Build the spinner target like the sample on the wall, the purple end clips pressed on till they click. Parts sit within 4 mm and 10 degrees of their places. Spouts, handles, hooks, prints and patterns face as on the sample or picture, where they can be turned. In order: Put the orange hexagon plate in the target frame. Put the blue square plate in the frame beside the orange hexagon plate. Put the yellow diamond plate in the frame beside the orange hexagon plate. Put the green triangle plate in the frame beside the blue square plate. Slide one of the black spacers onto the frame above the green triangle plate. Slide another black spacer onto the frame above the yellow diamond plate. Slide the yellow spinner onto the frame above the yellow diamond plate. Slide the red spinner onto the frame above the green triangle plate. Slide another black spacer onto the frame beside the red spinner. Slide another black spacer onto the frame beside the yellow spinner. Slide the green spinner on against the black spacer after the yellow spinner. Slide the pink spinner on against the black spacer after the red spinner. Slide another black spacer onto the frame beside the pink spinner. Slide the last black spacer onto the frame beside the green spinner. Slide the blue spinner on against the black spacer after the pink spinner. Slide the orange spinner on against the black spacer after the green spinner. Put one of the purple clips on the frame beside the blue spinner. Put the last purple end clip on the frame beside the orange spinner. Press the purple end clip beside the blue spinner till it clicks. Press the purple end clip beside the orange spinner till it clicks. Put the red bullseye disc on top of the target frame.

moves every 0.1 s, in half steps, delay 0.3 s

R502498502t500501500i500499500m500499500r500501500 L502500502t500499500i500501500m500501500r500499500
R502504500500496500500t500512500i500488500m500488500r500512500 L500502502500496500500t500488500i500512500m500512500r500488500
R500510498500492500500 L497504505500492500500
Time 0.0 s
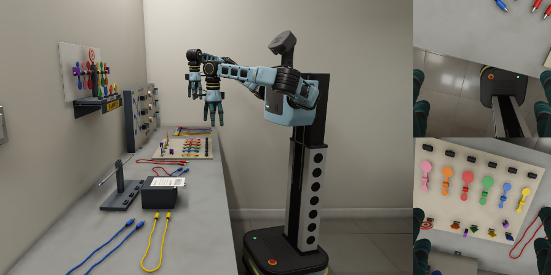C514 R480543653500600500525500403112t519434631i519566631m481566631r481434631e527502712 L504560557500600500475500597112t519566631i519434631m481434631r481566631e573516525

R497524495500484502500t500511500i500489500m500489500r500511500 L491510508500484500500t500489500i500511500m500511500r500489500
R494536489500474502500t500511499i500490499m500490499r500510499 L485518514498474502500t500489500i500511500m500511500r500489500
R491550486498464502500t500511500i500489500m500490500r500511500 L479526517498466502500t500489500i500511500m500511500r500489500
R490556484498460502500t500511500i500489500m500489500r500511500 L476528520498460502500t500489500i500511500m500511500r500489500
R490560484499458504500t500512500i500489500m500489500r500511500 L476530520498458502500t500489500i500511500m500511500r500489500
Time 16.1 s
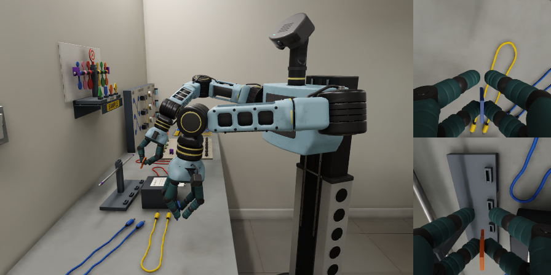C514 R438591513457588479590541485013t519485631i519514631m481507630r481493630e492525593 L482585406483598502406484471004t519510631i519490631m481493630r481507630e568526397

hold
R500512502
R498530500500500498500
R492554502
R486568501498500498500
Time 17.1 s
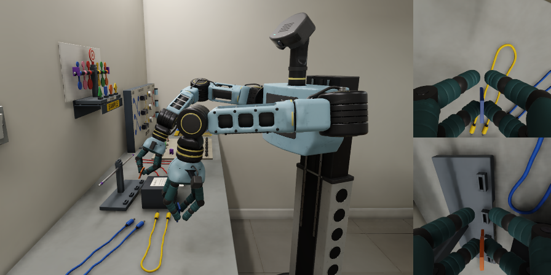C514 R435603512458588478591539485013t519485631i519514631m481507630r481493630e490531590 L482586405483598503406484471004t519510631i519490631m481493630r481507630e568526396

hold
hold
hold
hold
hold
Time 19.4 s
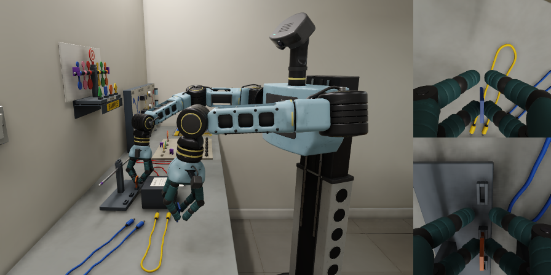C514 R431609511492599489599507492013t519485631i519514631m481507630r481493630e486536573 L482586405483598503406484471004t519510631i519490631m481493630r481507630e568526396

R502500502504500499500
hold
hold
hold
Rm500499499r500501499 L495498503
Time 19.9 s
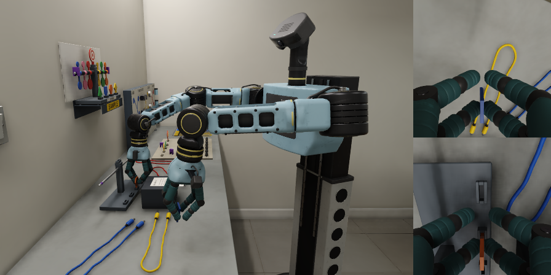C514 R431609511494600495600505492013t519485631i519514631m481507630r481493630e486536568 L482586405483598503406484471004t519510631i519490631m481493630r481507630e568526396

Rm500501500r500501500 L488498503500502500500
Rt500498500i500502500m500502500r500498500 L482498504
R501498504t500497500i500503500m500502500r500497500 L484498503498502502500
R502498508t500498500 L489498504498502502500
R503496514
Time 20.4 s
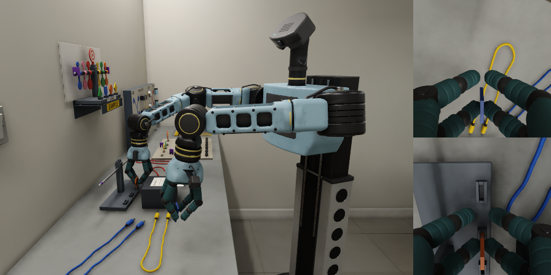C514 R431609511494600495600505492014t519485631i519515631m481510631r481491631e486536568 L480586405483598503405484471004t519510631i519490631m481493630r481507630e566526397

R505494523498500502500m500505500r500495500
R507492533m500506500r500495500
R512488538499500506500
R519480541502500508500e506476548
R531466538502498510500i500499500r500498501e509466553
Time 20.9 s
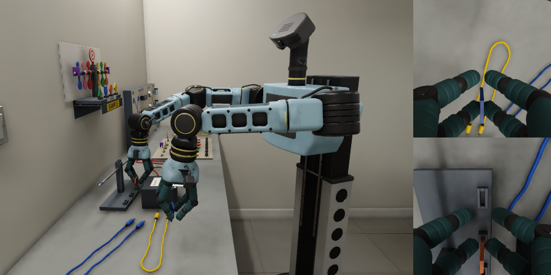C514 R431608514493600494599506492018t519483631i519517631m481514631r481486631e486535572 L479586405482598502405483472004t519510631i519490631m481493630r481507630e565526398

R539456537502494508500e514462556
R536456541501486504500
R527462549502476500500
R515472560501466496500
R506480566501460494500
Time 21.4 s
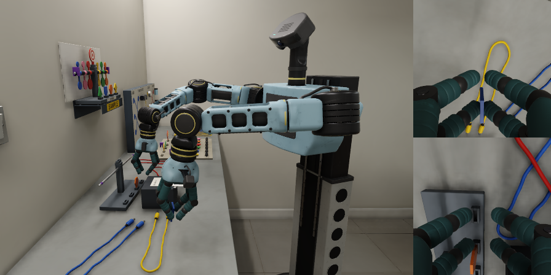C514 R437601523487599495599513495018t519483631i519517631m481516631r481483631e489528586 L479585405482598502405483472004t519510631i519490631m481493630r481507630e565526398

R503484569502460491500
R504486565503462493500
R503490553503468495500
R504492536501478496500
R502496520502488498500
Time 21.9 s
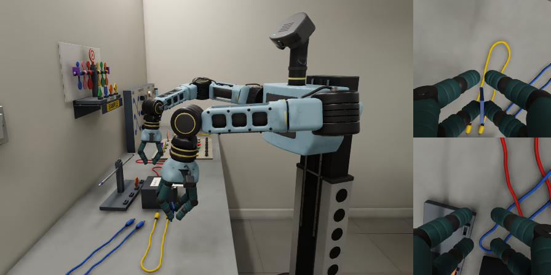C514 R438596537493599493597509523018t519483631i519516631m481516631r481483631e493528597 L479586405482598502405483472004t519510631i519490631m481493630r481507630e565526398

hold
hold
R502498502500500500500
hold
hold
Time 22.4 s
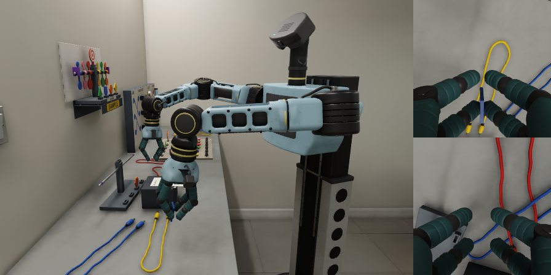C514 R438596541495600493594507533018t519483631i519516631m481516631r481483631e494528600 L479586405482598502405483472004t519510631i519490631m481493630r481507630e565526398

B500499499
B500493491
B500482475
B500469458
B499458445
R499504513 B499452436
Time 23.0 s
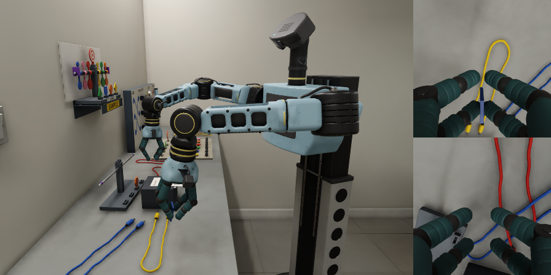C514 R439595545495600493595507532018t519483631i519516631m481516631r481483631e496528606 L476586408482598503405483474004t519510631i519490631m481493630r481507630e560526402

B498451433
B498454437
B499460446
B500470459
B500482475
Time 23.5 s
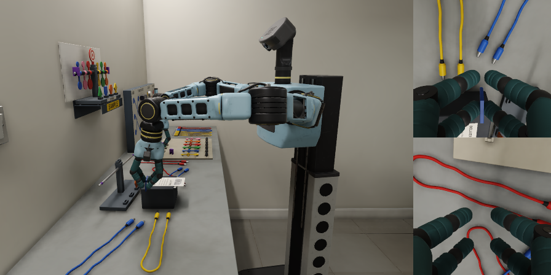C514 R441596603494600494599507510018t519483631i519516631m481516631r481483631e511528650 L447585461483598506401484496004t519510631i519490631m481493630r481507630e528526436

L500502492502500500500
hold
hold
hold
L504496507
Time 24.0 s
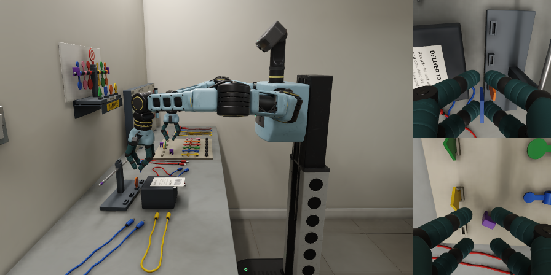C514 R447596628493600494600507499018t519483631i519516631m481516631r481483631e519528664 L439585487484598508402484506004t519510631i519490631m481493630r481507630e518527450

hold
hold
hold
hold
hold
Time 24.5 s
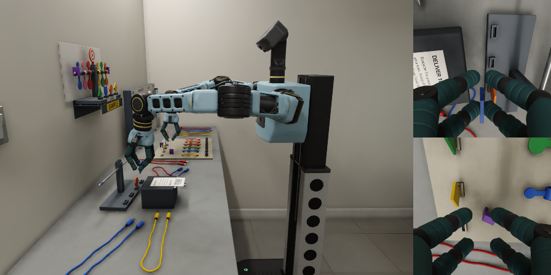C514 R447596628493600495600507500018t519483631i519516631m481516631r481483631e519528664 L439585486484598508402484506004t519510631i519490631m481493630r481507630e518526450

hold
L495512497
L488530492
L477556487
L468572484
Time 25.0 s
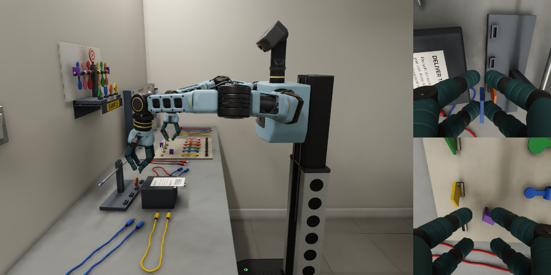C514 R447596627493600495600507500018t519483631i519516631m481516631r481483631e519528664 L439585486484598509402484506004t519510631i519490631m481493630r481507630e518527450

L467574489
L471562498
L478542503
L487526505
hold
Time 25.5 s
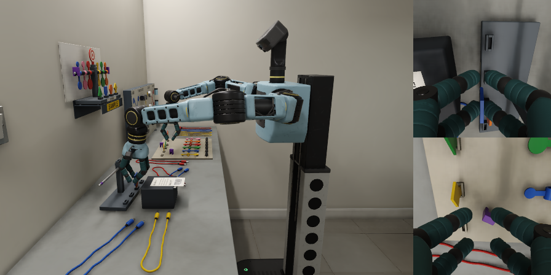C514 R447596627493600495600507500018t519483631i519516631m481516631r481483631e519528664 L433599483485598509401484506004t519510631i519490631m481493630r481507630e513533455

L500504502
hold
hold
hold
hold
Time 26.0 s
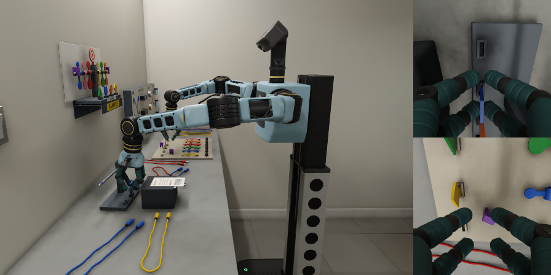C514 R447596627493600495600507500018t519483631i519516631m481516631r481483631e519528664 L430604484484598509402484506004t519510631i519490631m481493630r481507630e511535457

L502500500
hold
L502502502
L504502501
hold
L504500499502500500500
L502500498502500498500
L500500498501500494500
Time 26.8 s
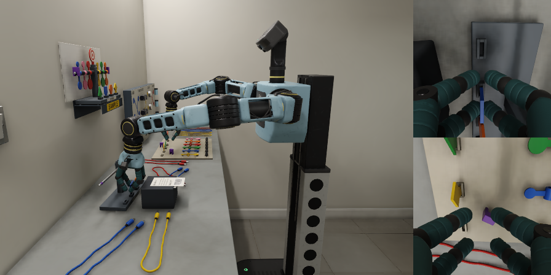C514 R447596627493600495600507500018t519483631i519516631m481516631r481483631e519528664 L430604484484598508402484506004t519510631i519490631m481493630r481507630e511535457

L500502498498500492500
L498502498496502491500
L496502501494502489500
L499500504490502490500
L501502506489500494500
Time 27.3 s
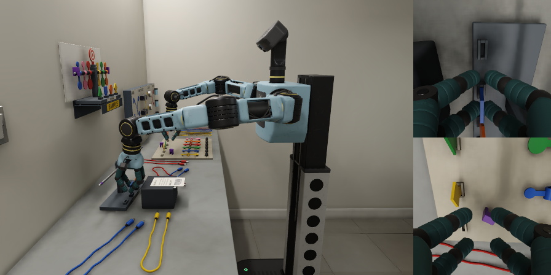C514 R447596627493600495600507500018t519483631i519516631m481516631r481483631e519528664 L430605484488599509401487506004t519510631i519490631m481493630r481507630e509536459

L501502506487500499500
L503502505490500500500
L503500505492500502500
L505500503494500501500
hold
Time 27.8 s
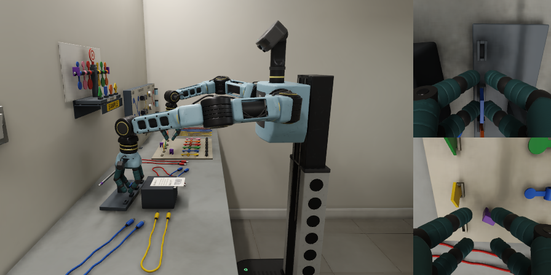C514 R447596628493600495600507500018t519483631i519516631m481516631r481483631e519528664 L429606485493600501401493508004t519510631i519490631m481493630r481507630e506536465

hold
L502500500
hold
hold
hold
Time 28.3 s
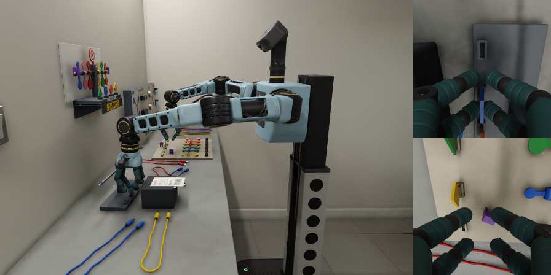C514 R447596627493600495600507500018t519483631i519516631m481516631r481483631e519528664 L429606485493600498401493508004t519510631i519490631m481493630r481507630e506536465

Lt500504500i500496500m500490500r500509500
Lm500492499r500509499
Lm500492498r500508498
Lm500494500r500506500
Lm500499501r500501501
Lm500501502r500499502
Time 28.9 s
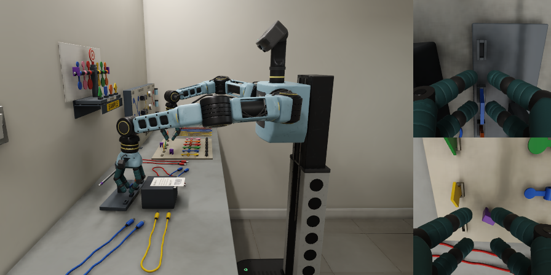C514 R447596627493600495600507500018t519483631i519516631m481516631r481483631e519528664 L429606485493600498401493508010t519513631i519487631m481486629r481514629e506536465

Lm500503501
Lm500502501
hold
Lr500499500
hold
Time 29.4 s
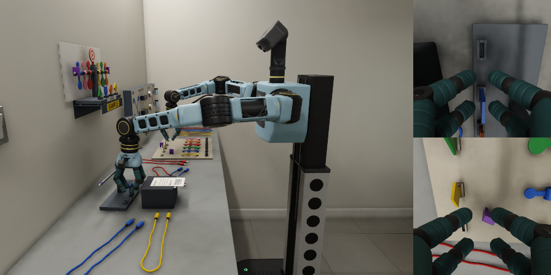C514 R447596627493600495600507500018t519483631i519516631m481516631r481483631e519528664 L429606485493600498401493508011t519514631i519486631m481486631r481515631e506536465

hold
hold
hold
hold
R494504510t500502500i500496499m500498500r500504499 L504496499501500504500
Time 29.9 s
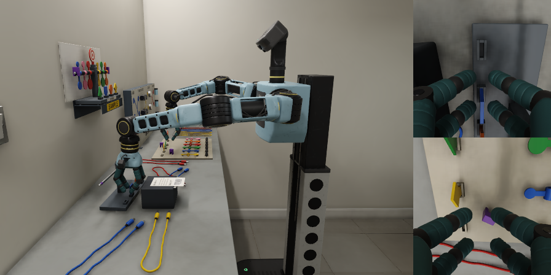C514 R447596627493600495600507500018t519483631i519516631m481516631r481483631e519528664 L429606485493600498401493508011t519514631i519486631m481486631r481514631e506536465

R482510520t500507497i500489496m500490497r500512496 L505492497502500508500
R465522536t500504499i500495498m500496499r500506498 L506486490501500516500
R455528547t500500501i500502501m500501501r500498501 L507480486501500524500
R457526546r500495502 L514472479502500526500
R467520536t500498501 L522464477503500524500
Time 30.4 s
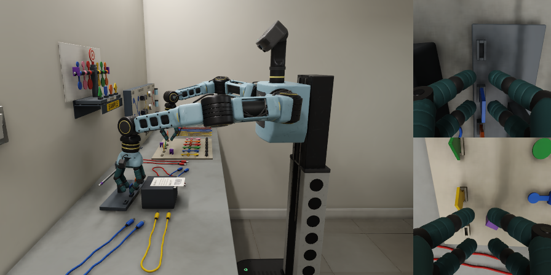C514 R444598631494600495600506500006t519488630i519510629m481511629r481490629e518529663 L429605485488599498401488508011t519514631i519486631m481486631r481514631e508535462

R482510520 L532454479503500516500
L541450483
L545454501504494499500
L543464521507488492500e512478491
L532478554514480487500
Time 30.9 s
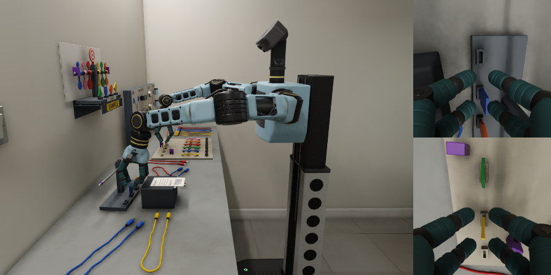C514 R437602638494600494600506500013t519485631i519515631m481515631r481486631e514532659 L434597480473596499404473507011t519514631i519486631m481486631r481514631e518530449

L520492584517474484500
L512502602521468481500
L508506611522466481500
L507510609522466481500
L507512601521468483500
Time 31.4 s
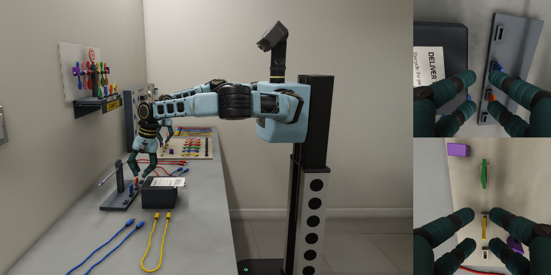C514 R437602638493600495600507500014t519485631i519515631m481515631r481486631e514532659 L440593493481598505402481490011t519514631i519486631m481486631r481514631e516527451

L505512579516476488500
L504510554510482492500
L504506528507490496500
L504502511
hold
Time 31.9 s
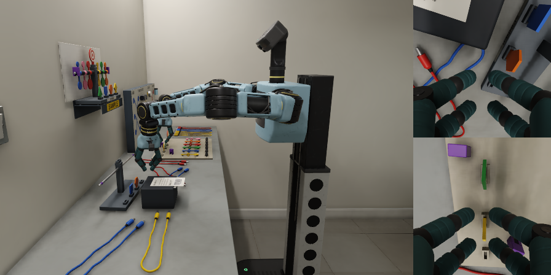C514 R437602638493600495600507500014t519485631i519515631m481515631r481486631e514532659 L441595513490598515406495467011t519514631i519486631m481486631r481514631e509529461

hold
hold
hold
hold
hold
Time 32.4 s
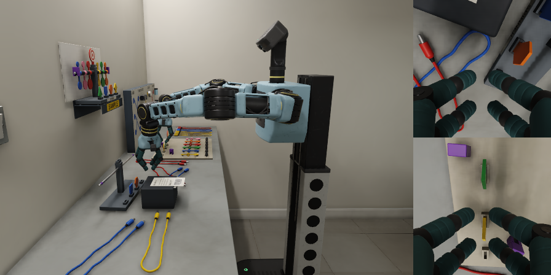C514 R437602638493600495600507500014t519485631i519515631m481515631r481486631e514532659 L441596515490598517406497465011t519514631i519486631m481486631r481514631e508530461

hold
hold
hold
R504504499500498500500
R504512499
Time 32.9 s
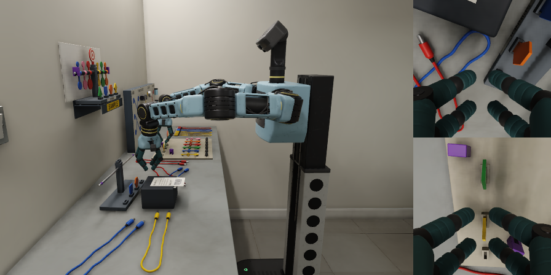C514 R437602638493600495600507500014t519485631i519515631m481515631r481486631e514532659 L441596515490598517406497465011t519514631i519486631m481486631r481514631e508530461

R503524497
R503532497500498502500
R503536497
R504534499
R502524500
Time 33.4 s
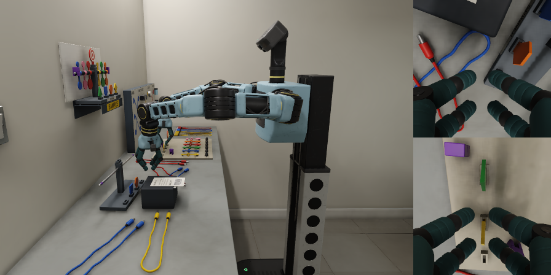C514 R437606637493600495600507501014t519485631i519515631m481515631r481486631e514534659 L441596515490598517406496465011t519514631i519486631m481486631r481514631e508530461

R502514500
hold
hold
hold
hold
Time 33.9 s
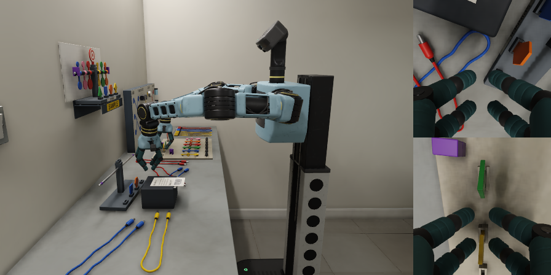C514 R437611637493600495600507501014t519485631i519515631m481515631r481486631e513536658 L441596515490598517406496465011t519514631i519486631m481486631r481514631e508530461

Rm500496500r500505500
Rm500490498r500510498
hold
hold
Rm500493498r500506498
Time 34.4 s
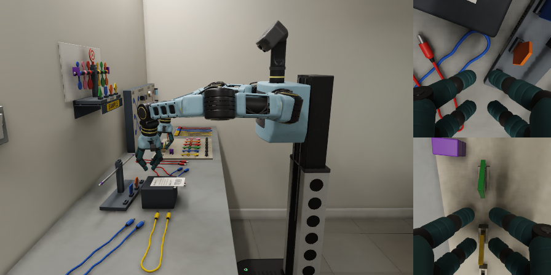C514 R437611637493600495600507501014t519485631i519515631m481511631r481489631e513536658 L441596515490598517406497465011t519514631i519486631m481486631r481514631e508530461

Rm500489496r500510496
Rm500486494r500513494
Rm500484492r500515492
Rm500483491r500517491
Rm500482490r500518490
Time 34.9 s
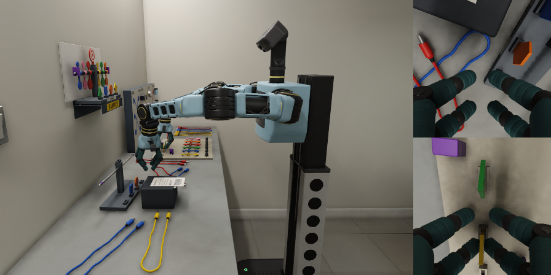C514 R437611637493600495600507501014t519485631i519515631m481508631r481492631e513536658 L441596515490598517406497465011t519514631i519486631m481486631r481514631e508530461

hold
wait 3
R504496499 Lt500501500i500499500m500499500r500501500
R504490499
R503480497
R503468495498502502500 Lr500501500
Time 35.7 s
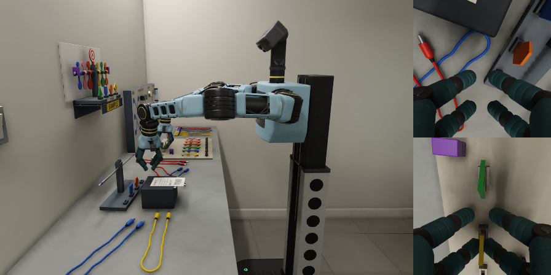C514 R437611637493600495600507501014t519485631i519515631m481507630r481492630e513536658 L441596515490598517406497465012t519514631i519486631m481486631r481514631e508530461

R508460482497506505500
R513456466494510511500
R519460447492516520500
R525466427489520527500
R529472416486524532500e533484528
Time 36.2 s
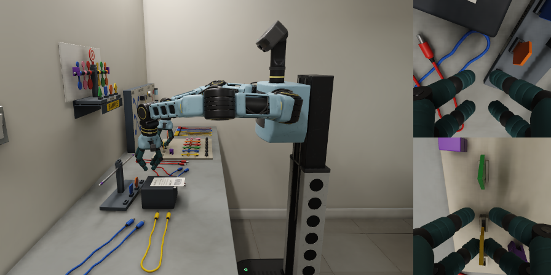C514 R438604635489599494599511498014t519485631i519515631m481507630r481492630e516533661 L441596515490598517406497465013t519515631i519485631m481485631r481515631e508530461

R530474412484526532500
R530478412484526532500
R527480416486524530500
R523484434489518523500
R517486453491512516500
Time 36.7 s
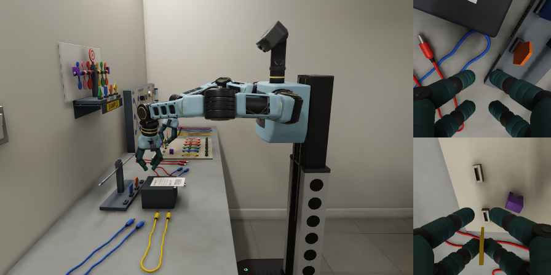C514 R443598617465593489592532479014t519485631i519515631m481507630r481493630e523530667 L441596515490598517406497465013t519515631i519485631m481485631r481515631e508530461

R511492473494506510500
hold
hold
hold
hold
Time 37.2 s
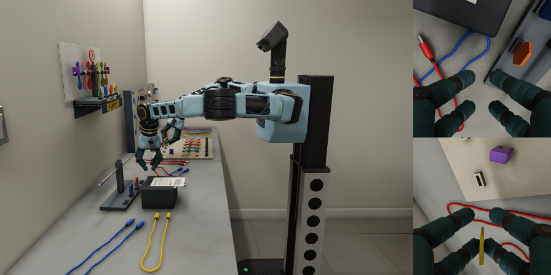C514 R446596608453587487585541468014t519485631i519515631m481507630r481493630e524530668 L441596515490598517406497465013t519515631i519485631m481485631r481515631e508530462

B500494496
B501485490
B502474483
B503464477
B503455471
B503448466
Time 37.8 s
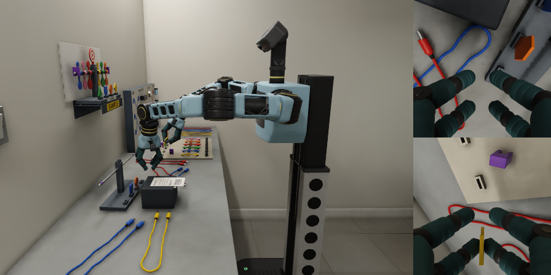C514 R446595613453587489585542467014t519485631i519515631m481507630r481493630e527530675 L440596520490598518406497467013t519515631i519485631m481485631r481515631e505530470

B503442462
B504439460
B504438459
B503438459
B503440461
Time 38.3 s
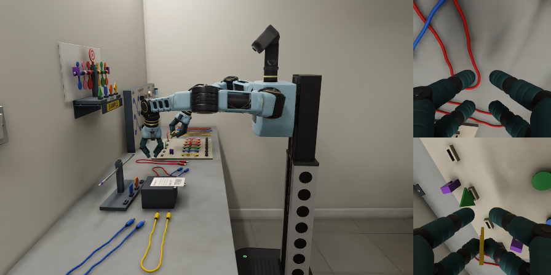C514 R453596658452587494580541456014t519485631i519515631m481507630r481493630e541530711 L435596567493598518402497479013t519515631i519485631m481485631r481515631e494530509

B503445464
B503452468
B503459473
B503468479
B502478485
